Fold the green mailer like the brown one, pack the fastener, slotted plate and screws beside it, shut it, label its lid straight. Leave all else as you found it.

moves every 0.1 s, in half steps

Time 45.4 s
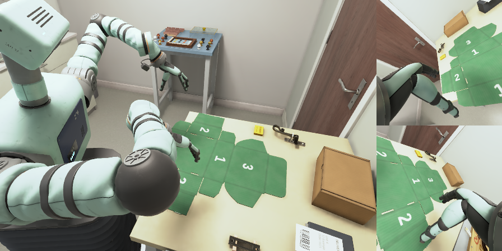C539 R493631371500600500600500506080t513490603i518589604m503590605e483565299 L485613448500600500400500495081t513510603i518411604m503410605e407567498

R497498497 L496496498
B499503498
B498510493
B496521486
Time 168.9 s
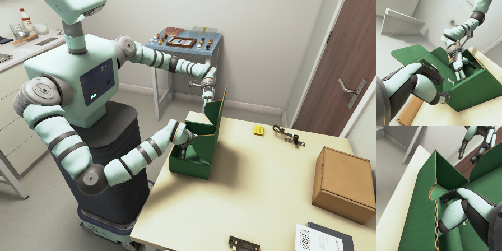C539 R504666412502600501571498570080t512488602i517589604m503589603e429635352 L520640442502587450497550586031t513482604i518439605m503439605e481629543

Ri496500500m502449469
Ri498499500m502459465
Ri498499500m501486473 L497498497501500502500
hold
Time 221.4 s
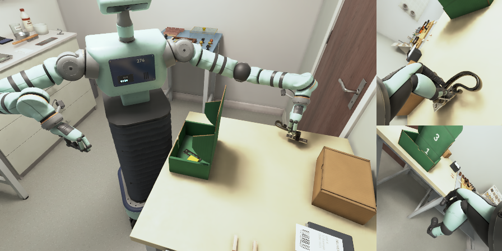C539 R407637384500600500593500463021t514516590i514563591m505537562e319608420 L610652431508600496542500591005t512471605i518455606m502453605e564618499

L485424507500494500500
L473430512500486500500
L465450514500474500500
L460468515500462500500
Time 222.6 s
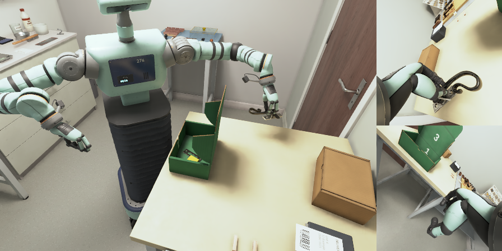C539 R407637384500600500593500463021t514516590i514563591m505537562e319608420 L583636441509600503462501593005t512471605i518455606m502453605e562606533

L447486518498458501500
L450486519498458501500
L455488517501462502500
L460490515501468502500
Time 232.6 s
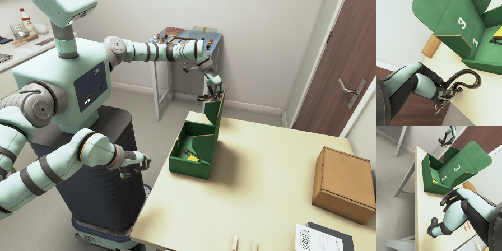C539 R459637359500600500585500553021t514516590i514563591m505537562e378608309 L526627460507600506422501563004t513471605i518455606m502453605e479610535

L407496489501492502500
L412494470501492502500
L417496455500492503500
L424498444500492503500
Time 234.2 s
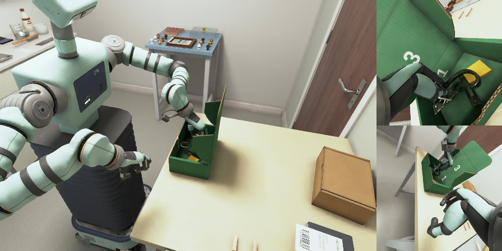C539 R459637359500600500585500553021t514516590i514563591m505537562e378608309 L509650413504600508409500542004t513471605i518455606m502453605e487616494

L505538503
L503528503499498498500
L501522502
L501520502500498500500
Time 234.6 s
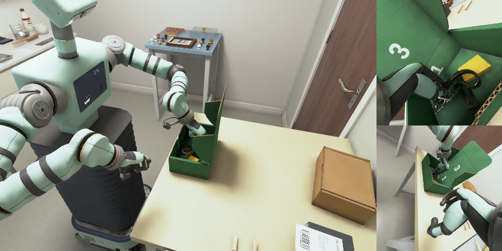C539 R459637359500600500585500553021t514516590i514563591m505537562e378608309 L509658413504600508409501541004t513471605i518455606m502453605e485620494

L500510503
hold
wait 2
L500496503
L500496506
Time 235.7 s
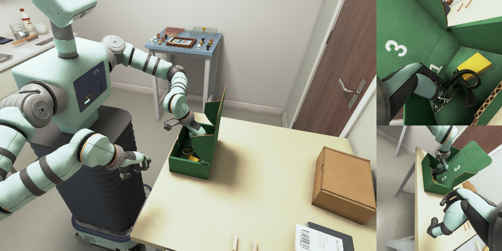C539 R459637359500600500585500553022t514516591i514564593m505536563e378608309 L510659413504600508409500540004t513471605i518455606m502453605e485621494

Rt501487513i501516513m499508527
Rt500478512i502520511m498532540
Rt501478506i504515505m499550532
Rt498486500i502506500m499538515
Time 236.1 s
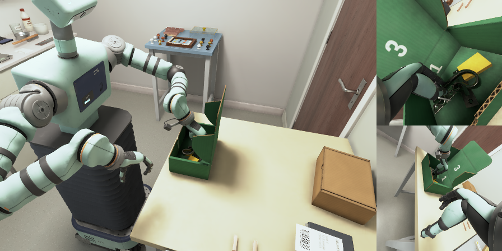C539 R459637359500600500585500553066t514496605i516585605m504564604e378608309 L510659413504600508409500540004t513471605i518455606m502453605e485621494

Ri502504499m500523501
Rm500511499
hold
Rt500499500
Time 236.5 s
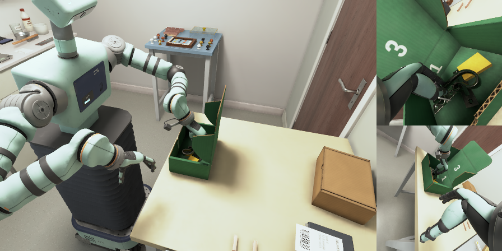C539 R459637359500600500585500553080t512490603i517589604m503589605e378608309 L510659413504600508409500540004t513471605i518455606m502453605e485621494

R501498504502498499500t500507501i500498501m500497500 L500498503t504469484i498524487m502510495
R528500524514482488500t500513501i500492501m500491500 Lt501487496i499510497m501504499
R560504543529464475500t500515501i500489501m500488500 Lt500501500i500499500m499500500
R576506553535456467500t500512500i500488500m500488500 Lt500501500i500499500m499499500
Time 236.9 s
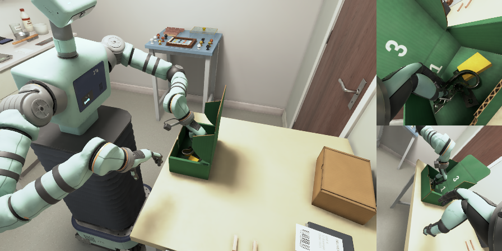C539 R466637364508599512576486563067t513501604i517581606m503581605e383618312 L510659413504600508409501540007t513472605i518454607m503452605e485621494

R578506555538454465500t500512500i500489500m500488500e571612556 L500494503t500501499i500498499m499498499
R578508555540454466500t500514500i500489500m500488500e580600566 L495468504t500501500i500498500m500497500
R576510553537456469500t500508500i500489500m500488500e585580572 L491436505t500503499i500494499m500495500
R557522543528466474500t500505500i500490500m500495500 L474412509t500507499i500488499m500490500
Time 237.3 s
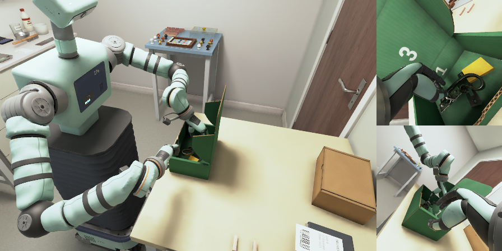C539 R484640376521587545544451575039t512515605i517567606m503566605e400639325 L509652414504600508409501540012t512475605i518451606m502449605e486618494

R536536530517478480500t500503500i500495500m500495500 L459396516t500505499i500490499m501493500
R514536514508490491500m500499500 L468388527492496499500t500503500i500494500m501496500
R501528504t501513497i500492498m500494499 L486386533483492499500i500499500
R498522501t500501500i500498500m500499500 L501386538477492498500
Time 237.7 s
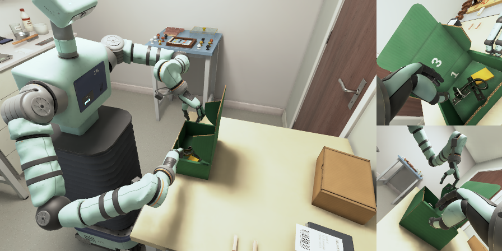C539 R489647380523581555531441574028t513520604i517560605m503562605e405646333 L504629418505600501407504538025t512480604i518442605m503442605e490605499

R498516501m500499500 L511386541475492498500
R500510503 L520388533475490498500
R498504501i500502500 L527388516473490496500e501462520
R498504501 L539394493473490496500e502474493
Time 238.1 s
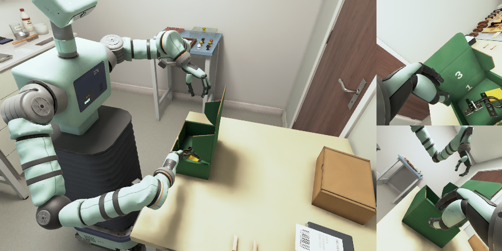C539 R489650380523581555532441574029t512519604i517560605m503562605e404647334 L508605424508598482405513530025t512480604i518442605m503442605e490594507

Ri501501500 L549404474473492496500e504480473
Rm500498500 L565430469475492495500e503498466
L576462472476490497500
L570488480481492496500
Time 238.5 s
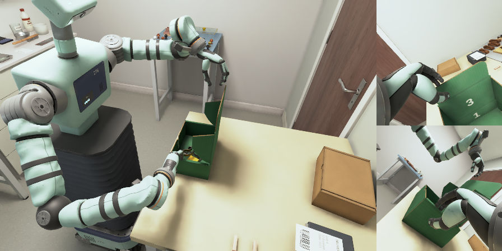C539 R489650380523580555531441574030t512519605i518561605m503562605e404647334 L522589417511593465404519520025t512480604i518442605m503442605e491593501

L555504488485494494500
Ri500499500m500497501 L533506496
L512502498496500498500
Rm500497501 L501500502
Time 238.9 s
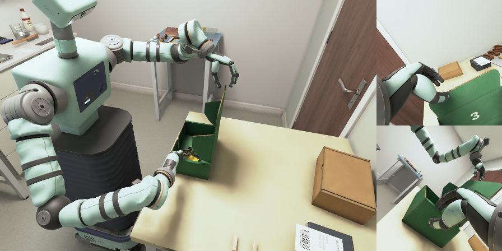C539 R489650380523580555531440574030t512519605i518561605m503562605e404647334 L530590415514590459404522517025t512480604i518442605m503442605e491596499

Rm500497500
hold
Rm500496500
L498504501t500495500i500505500m500504500
L497518500
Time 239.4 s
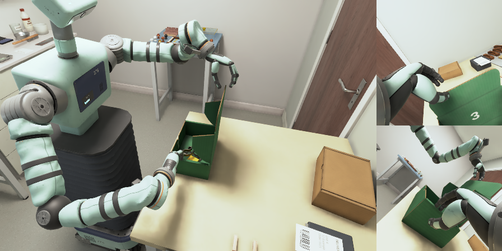C539 R489650380523580555531440574030t512519605i518560605m503561605e404647334 L530591415514590459404523517023t512479604i518443605m503443605e491597500

L496530501499500498500i500505500m500504500
Rm500496500 L497534503t500496500i500505500m500504500
L498528504500500497500t500496500i500505500m500504500
L498512501i500505500m500504500
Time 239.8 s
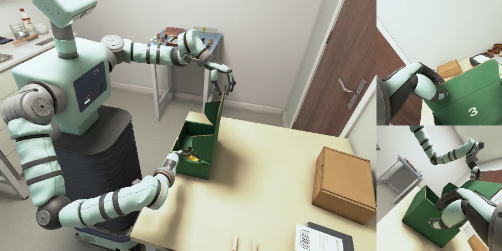C539 R489649380523580555531440574029t512519605i518560605m503561605e404647334 L529598415515590458404524517012t512473604i518450605m503448605e490602501

Rm500496500 Lt500496500i500505500m500504500
Lt500496500i500505500m500504500
Lt500496500i500506500m500504500
Lt500496500m500505500
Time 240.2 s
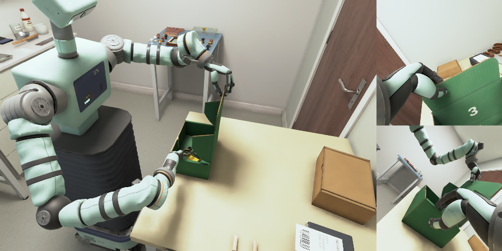C539 R489649380523580555531440574029t512519605i518560605m503561605e404647334 L529598415516590458404524517003t513469604i518455606m503453605e490602501

Rm500495499 Lt500501500i500502499m500505500
Lt500496499i499505499m500500499
Lt502485495i499511496m500502498
Lt503475489i498515493m500505497
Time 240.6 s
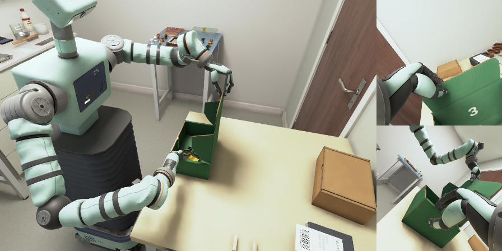C539 R489649380523580555531440574029t512519605i518560605m503561605e404647334 L529598415516590458404524517000t513469605i518457606m503456604e490602501

Lt503473486i498518491m501506496
Lt503473487i497518491m501507497
hold
Rm501495500 L488496505497498497500i497519491
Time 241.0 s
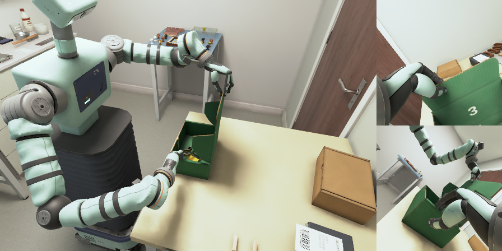C539 R489649380523580555531440574029t512519605i518560605m503561605e404647334 L529598415515590458404524517000t513467604i518458606m504457604e490602501

L469498510497496490500m500507496
L461500512497494484500
L465500511494492481500
L472502508493492480500
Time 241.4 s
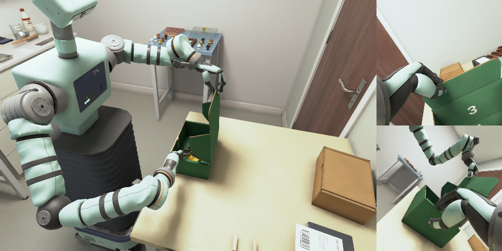C539 R489649380523580555531440574029t512519605i518560605m504561605e404647334 L524598416524587457406532512000t512468604i518458605m504457604e489605504

L477504507493490477500
L480506507495490475500
Rm500495499 L483508504495490475500
L484512506492488475500
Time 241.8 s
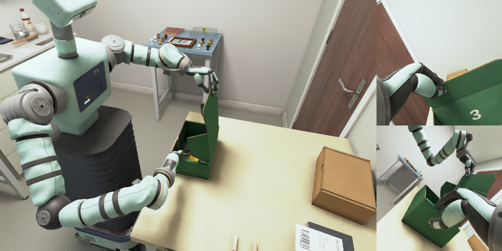C539 R489649380523580555531440574029t512519605i518560605m504561606e404647334 L519599417544578455414551503000t512468604i518458605m504456604e488610505

Rm500494499 L484518506492488472500
L485522504494488471500t504474487i497517492
L487528503492488472500
L490532503492488472500t505474487m500509495
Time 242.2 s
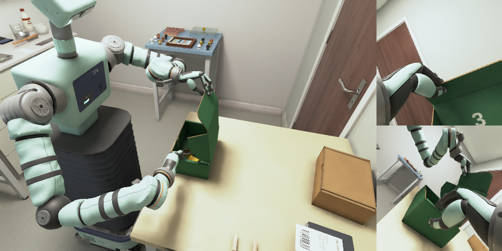C539 R489649380523580555532440574029t512519605i518560605m503561605e404647334 L516601418561566456425566493000t512467604i518458605m504455605e486618504

L491536502494488471500e489530499
L493536501492488472500m499511494e490526498
L497536500494488474500e489526496
L498538501495490478500e489524496
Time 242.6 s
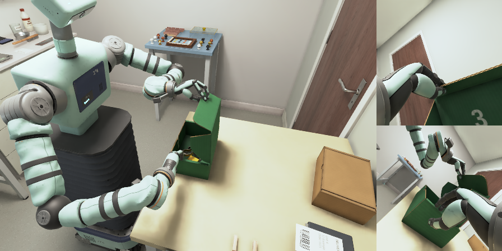C539 R489649380523580555531440574029t512519605i518560605m503561605e404647334 L514607419579546459444581482000t510468604i518461605m501453605e484624503

L500540503497492484500t508473487i498513493m503513493
L501534502498494491500i498512494m504513494
Lm503516492
L504512499
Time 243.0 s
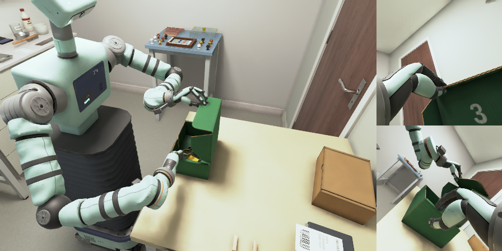C539 R489649380523580555531440574029t512519605i518560605m503561605e405647334 L513612419585536461453585477000t511468604i518459605m504450606e482627503

Li498515493m500515493
L505510503
L504508502t506482493i499509496m503511495
Rm501494499 L500506497t501496499i499502499m500503499
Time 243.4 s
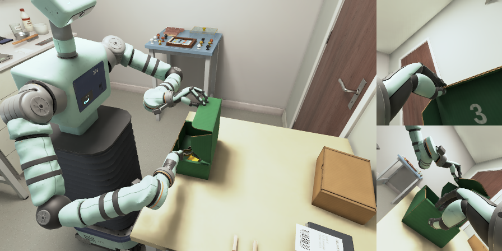C539 R489649380523580555531440574029t512519605i518560605m503561605e405647334 L513612419585536461454586478001t510468604i518459605m501449607e482627503

L498504494t499501500i499500500m499499500
L498508494t499502500i500499500m499499500
L498514494t500502500i500499500m499498500
L499516496t500502500i500497500m499498499
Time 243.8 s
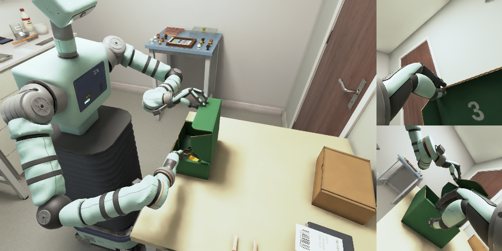C539 R489649380523580555531440574029t512519605i518560605m504560605e405647334 L512614418584537461452585478006t509470604i518457606m500446607e481629502

L500518494t501506500i500491500m500495499
Rm500495499 L502522496t503512500i500482499m500491498
L503524497t504517499i500476495m503487497
L506526498t503517500i499471494m503483497e500500500
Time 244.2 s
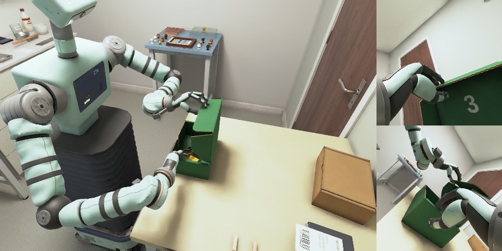C539 R489649380523580555531440574029t512519605i518560605m504561605e404647334 L512618417584537461452585478031t511481605i518441605m501434605e480630502

L507526496t501511500i500485499m503486497
Rm500494499 L509524498i500497502m503492498
L507522499
L504514499i500505502m501503501
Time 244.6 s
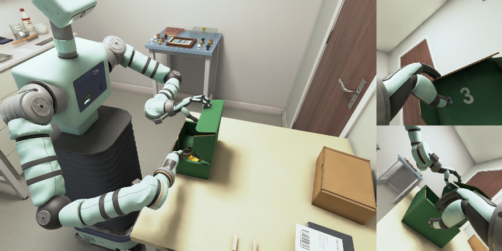C539 R489649380523580555531440574029t512519605i518560605m503561605e404647334 L513622417584537461452585478058t512492604i518425604m505419602e480631502

L502508499i500506501m501505501
L500508497i500507501m500506502
Rm500495500 L496502498m500507502
L486486502502504509500i500506501m499508502
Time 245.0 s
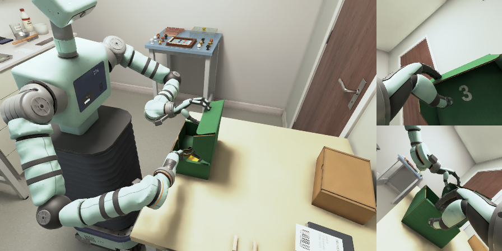C539 R489649380523580555531440574029t512519605i518560605m503560605e404647334 L513624416584537461452585478055t512492604i518429605m506422604e480632501

L481470503504506515500m499508501
L486460502m499507500e509484498
L497452500m499506500
L510450497m499504500
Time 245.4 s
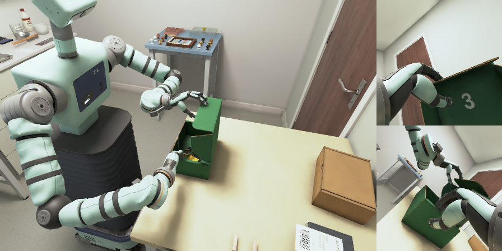C539 R489649380523580555531440574029t512519605i518560605m503560605e404647334 L510616417581543460446582480049t512492604i518433606m505429605e481629501

L519454494i500498499m499503500
L525462495i500497499m499501500
Rm501495500 L521474498m499498500
L512486498i500498500m500498500e508482501
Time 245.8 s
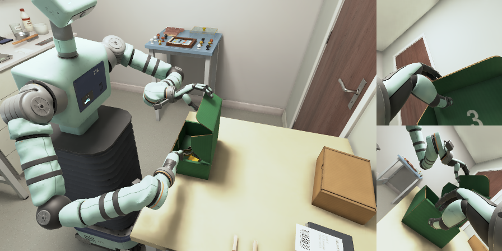C539 R489649380523580555531440574029t512519605i518560605m503561605e404647334 L515608415581544460446582481049t512492605i518431605m504430605e483625500

Lm500499500
Rm500495499
hold
hold
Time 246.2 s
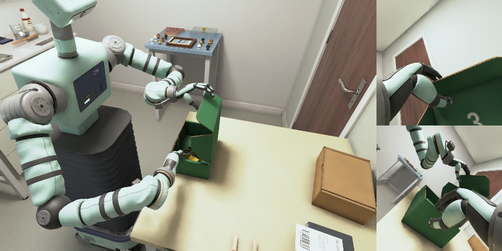C539 R489649380523580555531440574029t512519605i518560605m504561606e404647334 L515608415581543460446582481050t512492605i518430605m504429605e484624500

L485470513510506515500
Rm500495499 L475442523520512530500
L486438520521514537500e513472494
L504448507516514541500e516464484
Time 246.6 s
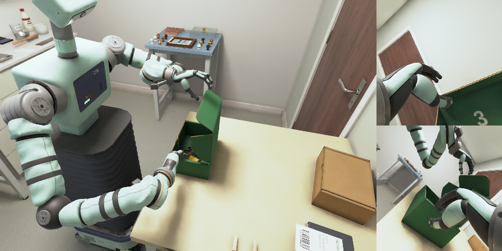C539 R489649380523580555531440574029t512519605i518560605m503561605e404647334 L512598418565565460428569496050t512492605i518430605m504429605e485620499

L520460496515516542500
L532470491513516544500
L536486490512514545500
L537500487512514545500
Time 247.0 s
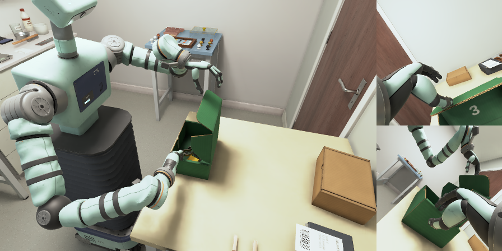C539 R489649380523580555531440574029t512519605i518560605m503561605e404647334 L518594416534586462409541511050t512492605i518430605m504429605e488612495

L537512487513514544500
L535520486513514544500
L531530484518514543500
L524536482518514537500
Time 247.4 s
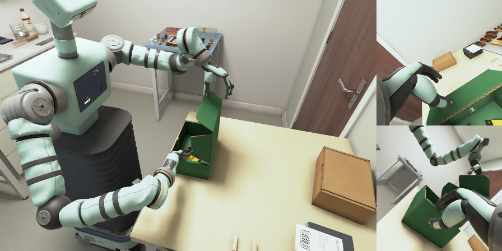C539 R489649380523580555531440574029t512519605i518560605m503561605e404647334 L525600413500596472403507524050t512492605i518430605m504429605e489605490

L504530492511508522500
L483522504504502507500
L469524513
L463530513
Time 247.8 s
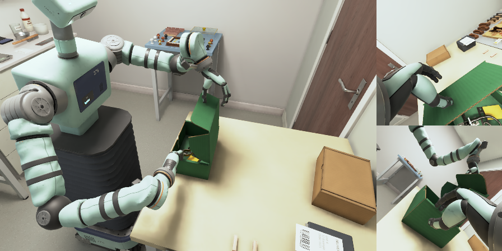C539 R489649380523580555531440574029t512519605i518560605m503561605e404647334 L520607413493597475404500526050t513492605i518430605m504429605e489606490

L461538512
L459544514
L459546514498498494500
Rm500495500 L459544514497496487500
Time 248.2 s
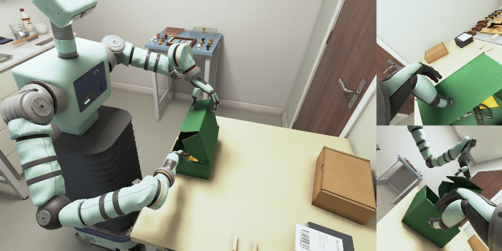C539 R489649380523580555531440574029t512519605i518560605m503561605e404647334 L512616416497597474403504525050t513492605i518430605m504429605e488614495

L459542514493494477500
L462542514491492468500
L466544513491492468500
L469546510492492472500t500499500
